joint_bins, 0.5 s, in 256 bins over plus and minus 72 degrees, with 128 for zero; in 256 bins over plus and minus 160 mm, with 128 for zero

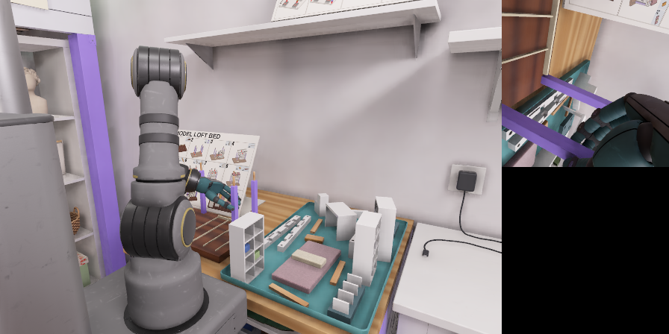R joints -24 12 26 132 -74 78 71, 366 71 127, 3 -87 -50, 100 4 -1, 12, tips 13 27 105, 20 52 106, 6 51 105. Torso joints 490. Base. Camera -252 -389 438, 81 53 -26, 54 -84 -2

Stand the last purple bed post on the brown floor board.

127 132 128 128 126 128 131 30 127 127 128 128 128 128 128 128 128 128 128 128 128
